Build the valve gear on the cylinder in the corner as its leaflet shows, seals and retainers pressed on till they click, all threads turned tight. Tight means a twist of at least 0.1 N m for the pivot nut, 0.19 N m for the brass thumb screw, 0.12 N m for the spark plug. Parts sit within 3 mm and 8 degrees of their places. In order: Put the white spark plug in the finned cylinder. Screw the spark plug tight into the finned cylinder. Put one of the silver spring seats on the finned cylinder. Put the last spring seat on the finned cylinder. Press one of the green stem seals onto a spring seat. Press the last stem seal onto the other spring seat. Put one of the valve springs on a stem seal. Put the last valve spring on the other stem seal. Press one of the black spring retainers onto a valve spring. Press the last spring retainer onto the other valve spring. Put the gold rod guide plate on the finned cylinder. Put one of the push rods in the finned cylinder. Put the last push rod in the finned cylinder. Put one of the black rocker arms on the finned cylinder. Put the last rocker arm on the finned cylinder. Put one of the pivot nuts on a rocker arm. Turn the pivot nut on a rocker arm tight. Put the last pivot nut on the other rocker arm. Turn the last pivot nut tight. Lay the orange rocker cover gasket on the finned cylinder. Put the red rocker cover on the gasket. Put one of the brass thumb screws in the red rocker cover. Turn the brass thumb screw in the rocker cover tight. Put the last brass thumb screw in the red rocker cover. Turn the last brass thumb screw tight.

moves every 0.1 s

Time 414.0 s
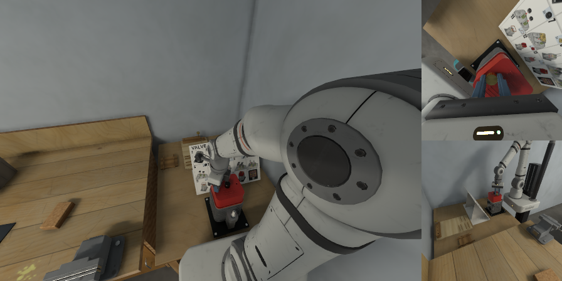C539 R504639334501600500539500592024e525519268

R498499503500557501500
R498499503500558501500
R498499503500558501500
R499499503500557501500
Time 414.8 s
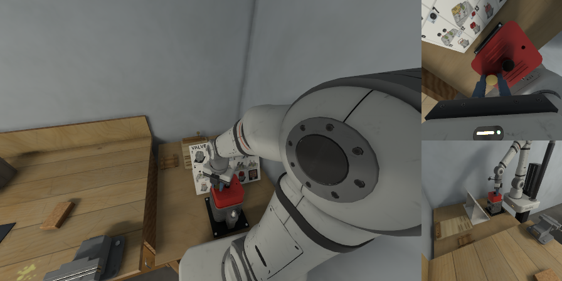C539 R504639334500600499584500445024e525519268

R500499503501558500500
R500499503500557500500
R500499503500557500500
R500499502500557500500
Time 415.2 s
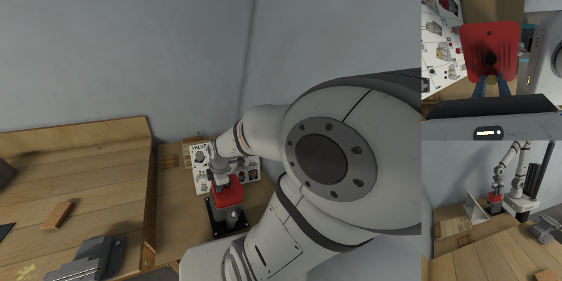C539 R504639334500600500517500401024e525519268

R501499502500557500500
R501499502500557500500
R501499502500557500500
R500499501500557500500
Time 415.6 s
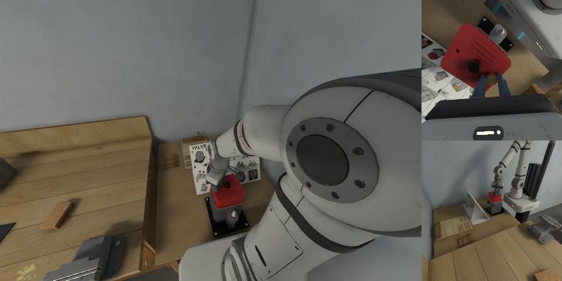C539 R504639334500600500439500421024e525519268

R500499501500545500500
R500499501500523500500
R500499501500507500500
hold
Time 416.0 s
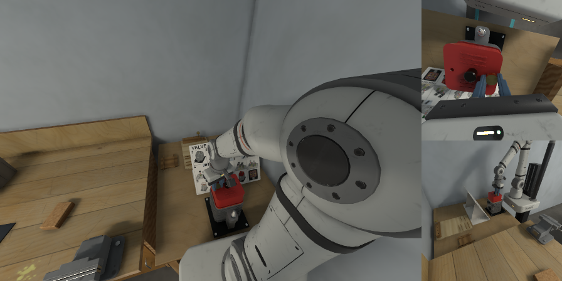C539 R504639334500600500412500452024e525519268

hold
R500499501500500500510
hold
hold
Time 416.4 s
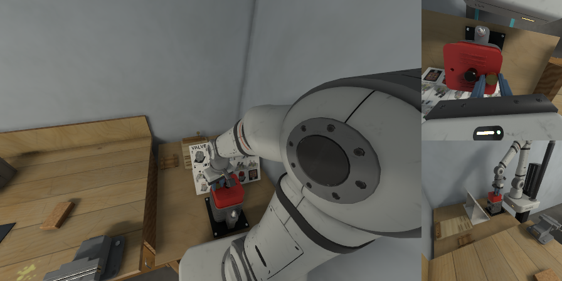C539 R504639334500600501412500452033e525519267

hold
R500500499500487500500
R500500500500465500500
R500500500500450500500
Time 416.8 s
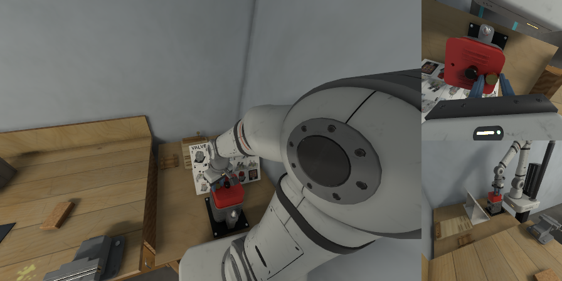C539 R504639334500600500425500434034e525519267

R500499500500445500500
R500499500500444500500
R500500500500443500500
R500500500500443500500
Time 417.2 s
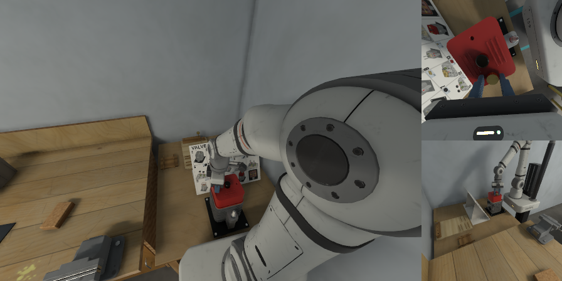C539 R504639334500600500497500400034e525519268

R500500500501444500500
R500500500501444500500
R500500500500443500500
R500500500500443500500
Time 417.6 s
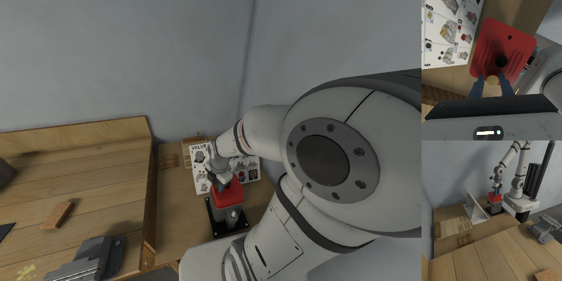C539 R504639334500600500571500430034e525519268

R500500500500444500500
R500500499501444500500
R500500500501444500500
R500500500500444499500
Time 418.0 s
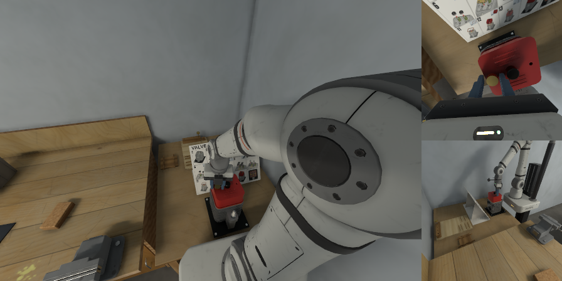C539 R504639334499600500600501505034e525519267

R500499500500443499500
R500499500500443500500
R501500500500444500500
R500500500500444500500
